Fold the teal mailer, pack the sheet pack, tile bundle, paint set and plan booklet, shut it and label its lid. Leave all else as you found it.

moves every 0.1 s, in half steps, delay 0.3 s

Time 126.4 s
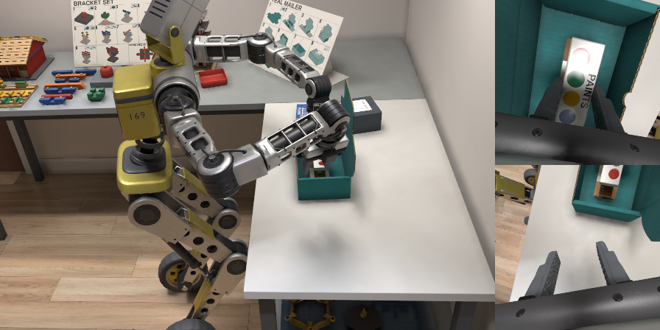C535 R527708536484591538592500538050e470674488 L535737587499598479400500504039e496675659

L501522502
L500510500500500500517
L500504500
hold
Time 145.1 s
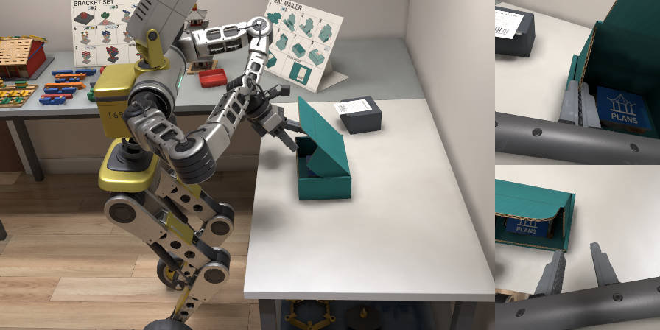C535 R514701556554584498535476409035e458662490 L528727613592539498498499400002e496668673

R564474565479436530500
R571494571484438530507
R568516574488438529500e564496608
R555532564491444525503
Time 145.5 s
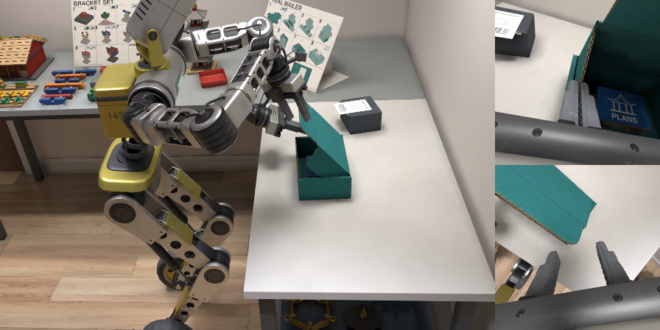C535 R521686566533595499576473441050e471652504 L528727613592539498498499400002e496668673

R535536544495454519500
R516530524498470511500
R506516509500486504500
hold
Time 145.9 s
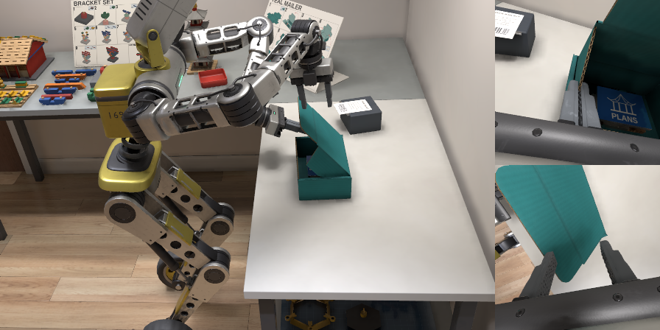C535 R534688581511599499598489483060e485651526 L528727613592539498498499400002e496668673

hold
hold
hold
hold
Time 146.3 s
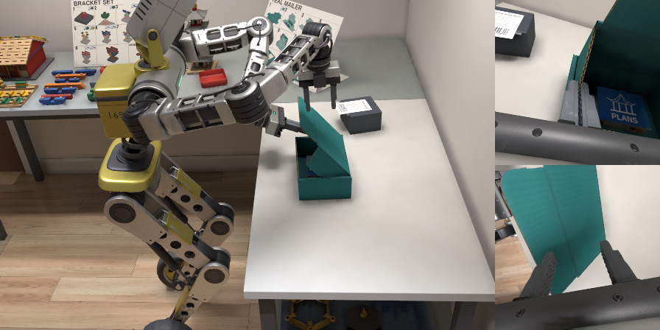C535 R536692584506600500600494497060e487654531 L528727613592539498498499400002e496668673

R502502499
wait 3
R487516501
R477534501
R472540500
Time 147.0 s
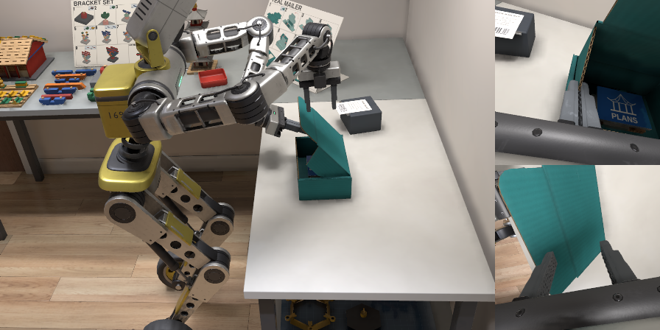C535 R536692584506600500600494496060e487654531 L528727613592539498498499400002e496668673

R475538501
R479540502
R483544500
R491546499500500500497e497514486
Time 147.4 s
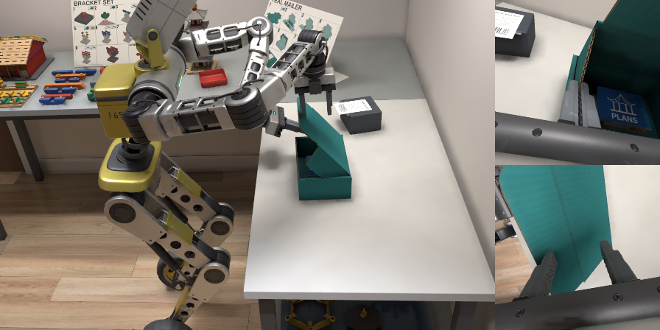C535 R532697584506600500600494497060e487656528 L528727613592539498498499400002e496668673

R498544501500500500496
R506540500
R511536500499500498497
R514532499
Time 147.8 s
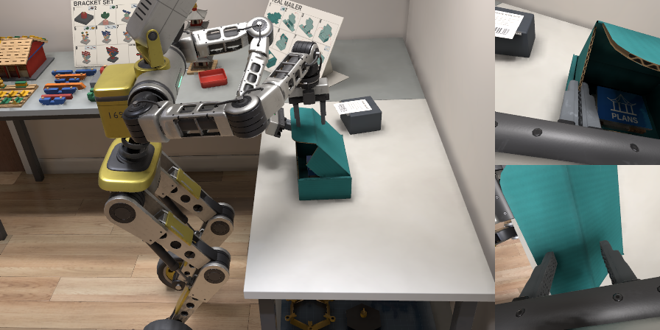C535 R528705584505600500600495497057e486660525 L528727613592539498498499400002e496668673

R515526500501500497490
R515518500500500494500
R513514499500500489490
R514512499498500479500
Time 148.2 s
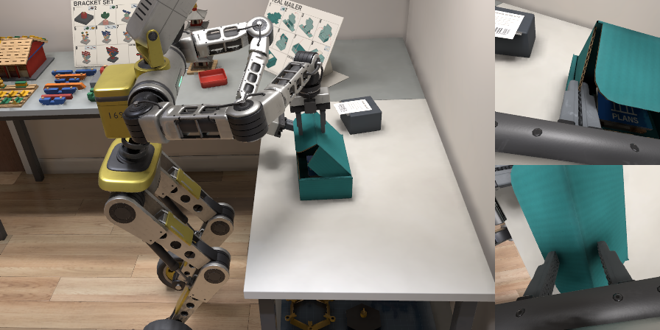C535 R530712584506600500600494497053e487663525 L528727613592539498498499400002e496668673

R513512499498500468490
R513508499500500466500
R508508499499500470500
R508506499499502481500
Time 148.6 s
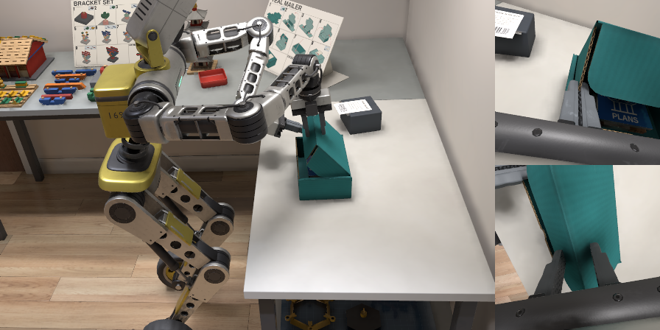C535 R532713584514599499599486497035e486663524 L528727613592539498498499400002e496668673

hold
hold
hold
L499498498499502498511
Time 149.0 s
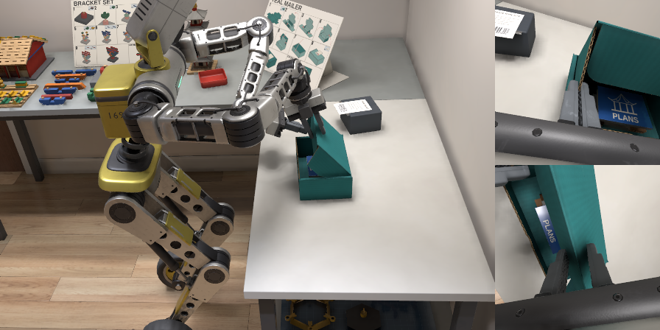C535 R534714584535594499594465497026e485663520 L528727613592540498498499400002e496668673

hold
hold
L501502502
L496502501
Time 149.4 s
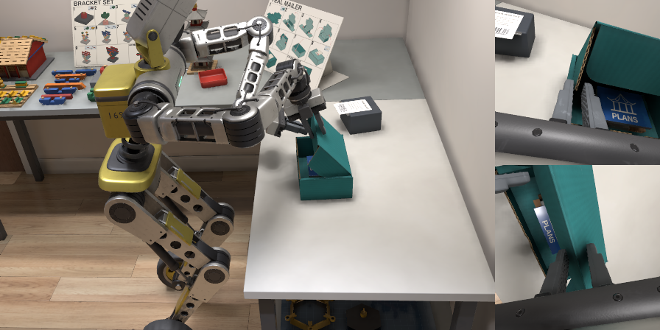C535 R534714585535594499594465497026e485663520 L528726613592539497498499400013e496668673

L473500502
L450496504e502500489
L453496512500500504500
L468500523502498510500
L487506548502498521500
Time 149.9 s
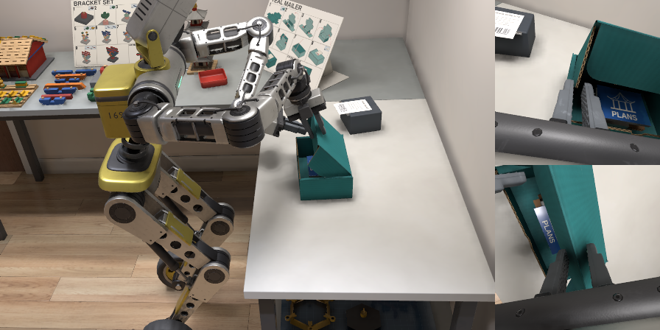C535 R534714585535594499594465497026e485663520 L526726613592539497497499400013e496668673

R502506499499500498500 L499506569505502528504e476466591
R499510498499498492500 L518498583523510519500e467446590
R495518498499498481500 L535488585545522504506e461454582
R490530497499500470500 L547492570564530494500e471488567
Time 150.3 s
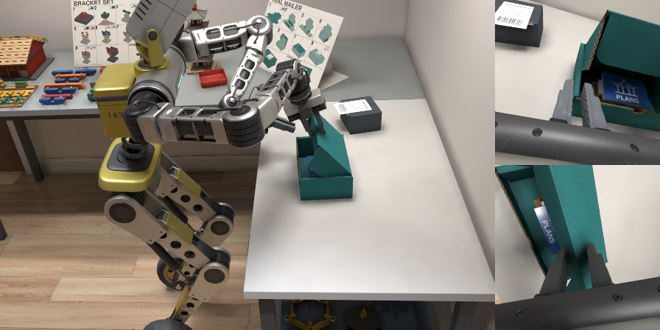C535 R534714584535594499594465496026e485663520 L519726618589546498498499400013e495667678

R482538498498500462500 L548502552576534492506e483518545
R480542497497500458500 L546508540581536494500e489530532
R482542498498500458500 L541506540582536496506e487528533
R485542500499500460500 L540504542584534495500e488530529
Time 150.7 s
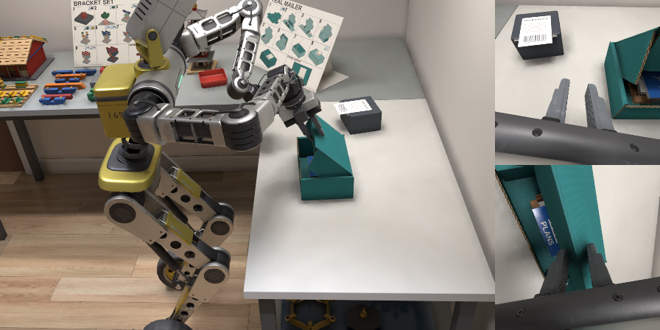C535 R533716584547588499588453498026e483664517 L525725635586552501484527405023e488659695

R487540499499500464509 L542504546585534497505e484530530
R487530501500500489500 L548504552582530500500e479530538
R487520501501500519520 L556504555573526499500e478520537
R485516500501500551500 L558508544545516500500e484514526
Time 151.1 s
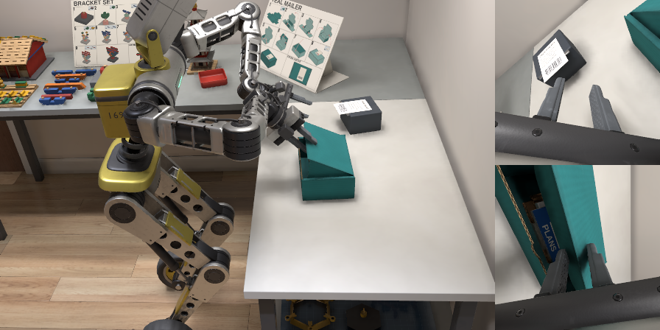C535 R529725584572570498570428498026e483671515 L534726644589546508466576444035e486665702

R478518500500500571516e500482500 L551512527517506500500e489524515
R475514501502500570500e502482506 L533510513e494520511
R475512501504500559500e504488511
R481510501503500542500e506500510
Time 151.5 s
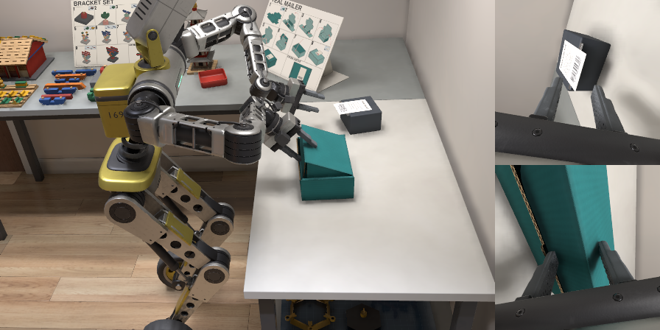C535 R526729584565576498576435498055e483671515 L545727655590541513460591493040e481670709

R486518501501500530500e506508510
R492526501500500517500e506514509
R496528500e501514504
R498528501e503514501
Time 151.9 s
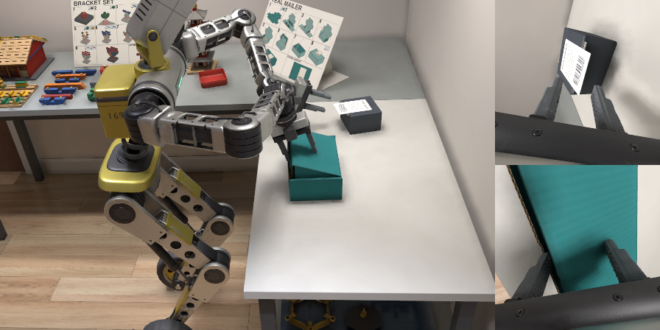C535 R521731584528596499596472497072e484669517 L549729656590541513460591494040e481672710

R498534501e501516504
Re503514501
hold
hold
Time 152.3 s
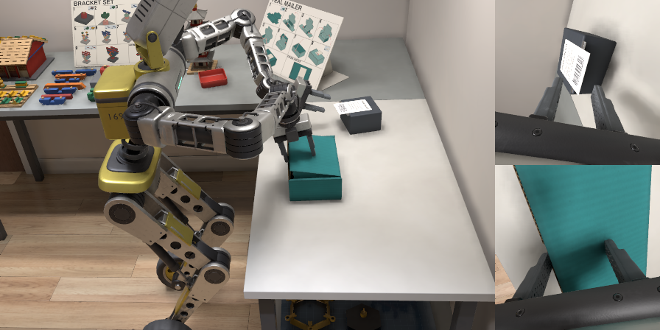C535 R521733584521598500598479497071e484670518 L549729656590541513460591494040e481673710

hold
L503502501
hold
hold
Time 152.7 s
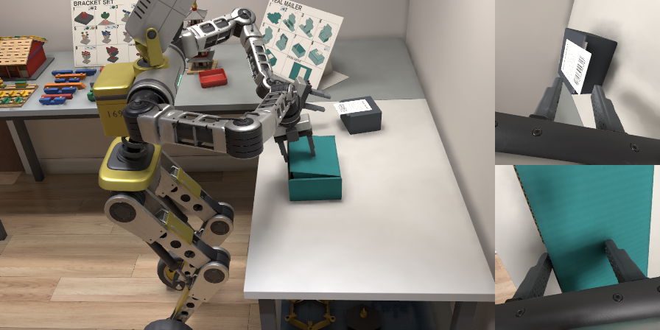C535 R520733585520598499598480497071e485670518 L549728656591540513460592494040e481672710

hold
L504502500
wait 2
L504502499
hold
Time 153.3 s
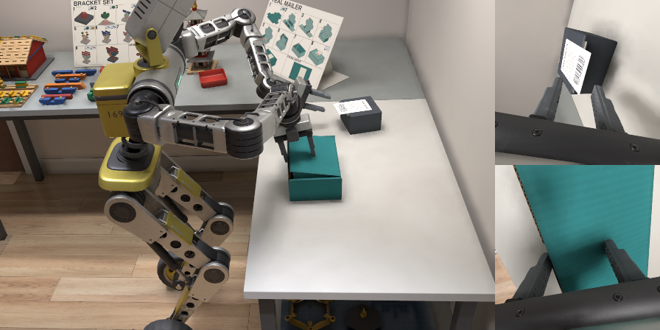C535 R520733585520598499598480497071e485670518 L549729657591540513460592494040e481672710

hold
R498520501
R498506501
R500476500
R496450500500500496500 L500500500
R475456501499502487500
R454488503499504481500
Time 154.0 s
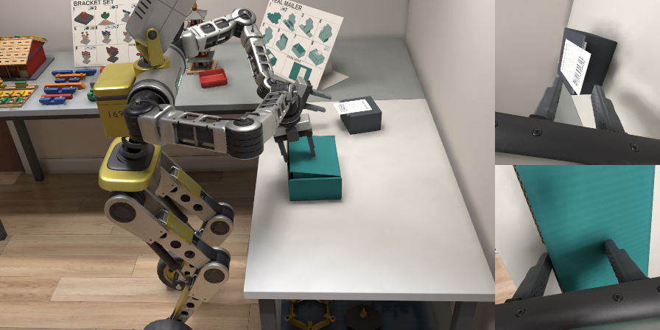C535 R520733585520598499598480498071e484670518 L549729656590541513460591494040e481672710

R464520501499504487500
R485536500
R496536500501500508500e502510506
R496526501502500516500
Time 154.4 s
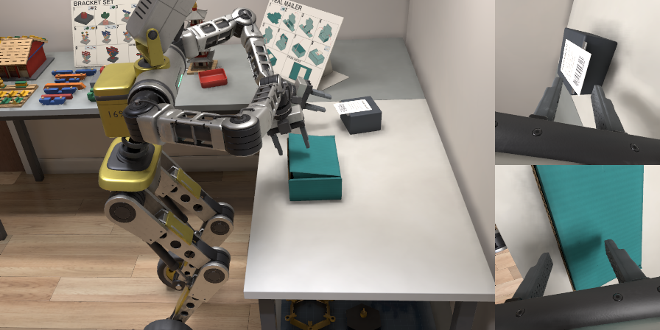C535 R515726585527596499596473496072e483667516 L549729656590540513460591494040e481672710

R498520501501500514500
R496524500
R497524499
R500518500
